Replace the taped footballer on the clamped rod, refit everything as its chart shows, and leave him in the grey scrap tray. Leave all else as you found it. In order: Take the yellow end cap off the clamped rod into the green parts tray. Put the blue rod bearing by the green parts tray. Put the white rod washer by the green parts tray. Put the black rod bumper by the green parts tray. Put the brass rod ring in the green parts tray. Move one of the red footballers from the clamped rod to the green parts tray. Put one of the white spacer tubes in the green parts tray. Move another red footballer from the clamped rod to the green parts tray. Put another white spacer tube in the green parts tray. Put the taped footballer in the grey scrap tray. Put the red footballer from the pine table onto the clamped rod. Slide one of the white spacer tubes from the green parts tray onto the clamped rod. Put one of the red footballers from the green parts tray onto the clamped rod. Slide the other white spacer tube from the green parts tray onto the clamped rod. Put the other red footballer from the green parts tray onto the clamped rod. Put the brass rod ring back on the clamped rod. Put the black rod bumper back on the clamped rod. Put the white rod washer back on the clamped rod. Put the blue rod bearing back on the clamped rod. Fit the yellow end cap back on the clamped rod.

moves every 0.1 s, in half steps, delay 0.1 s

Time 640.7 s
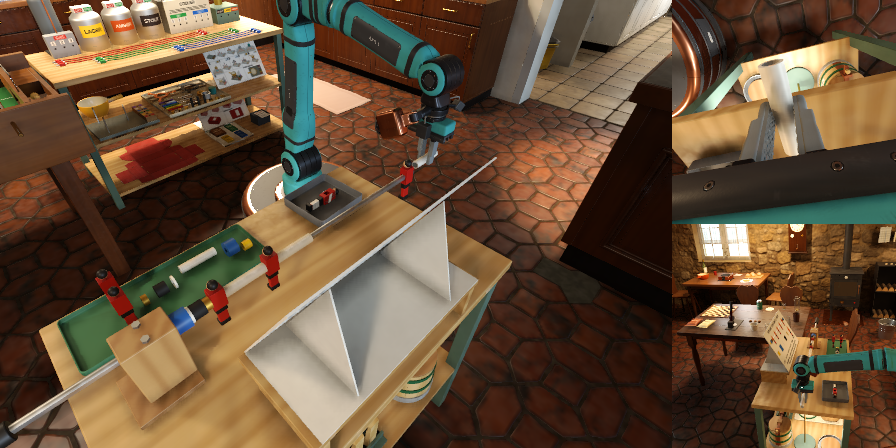C542 R562639471500600500570501428020

hold
hold
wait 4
R496496504
hold
hold
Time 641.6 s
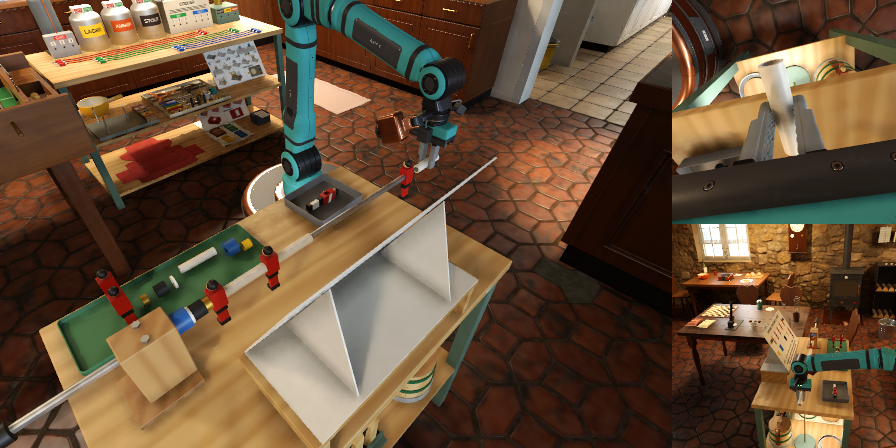C542 R561639467500600500570500428020

hold
hold
R488498492
R477498481
R462500464
R449498452
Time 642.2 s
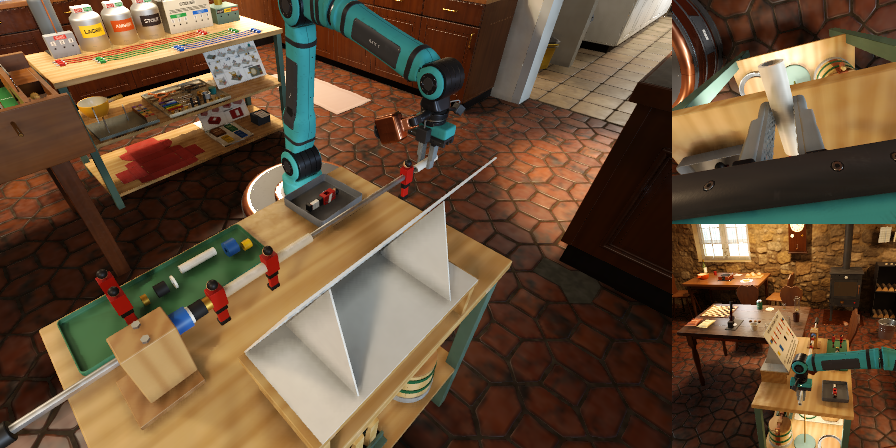C542 R560639466500600500570500428020

R429498433
R411498416
R398498404
R394498397499500501500
R392498396
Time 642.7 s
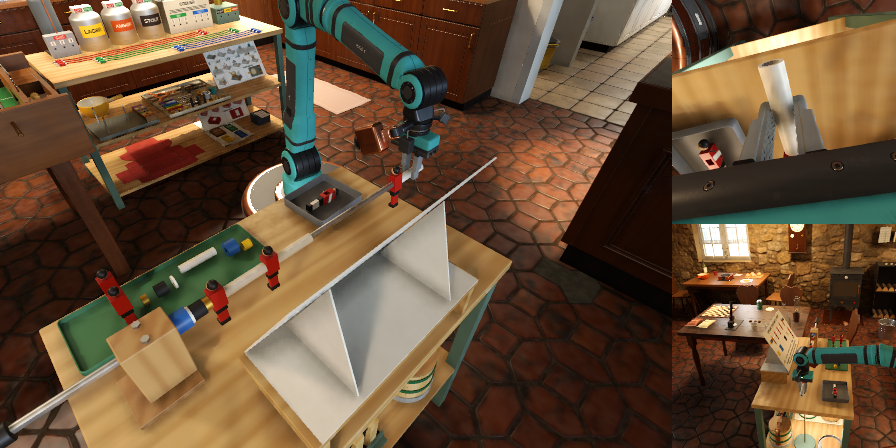C542 R546639453501600501570500428020

R392496396
R391496394
R389498396
R391498397
R395498399
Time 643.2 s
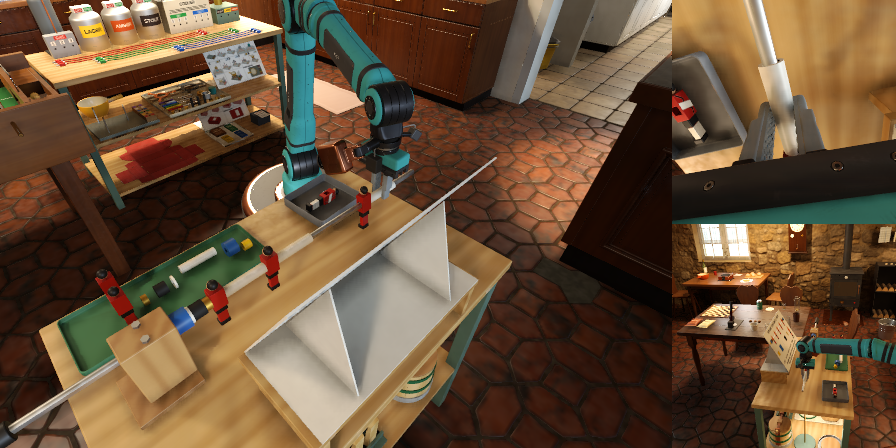C542 R525639432500600501570500428020

R401496404
R410498412
R421496426
R435498441
R449498455
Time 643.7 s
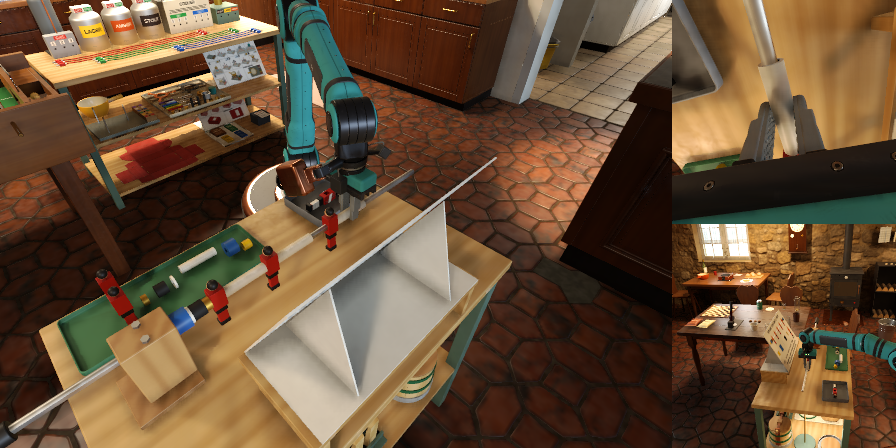C542 R506639413500600500570500428020

R464498466
R478498479
hold
hold
hold
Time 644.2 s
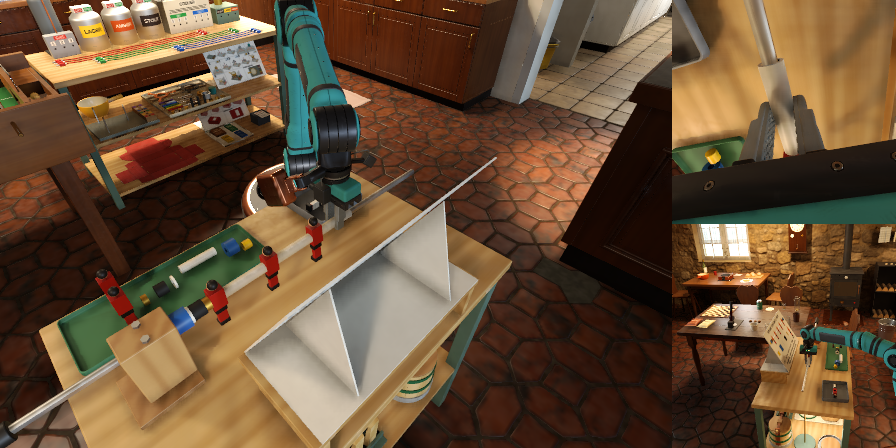C542 R499639406500600500570500428020

R497496500500500500525
hold
hold
hold
R500492503
R497464503
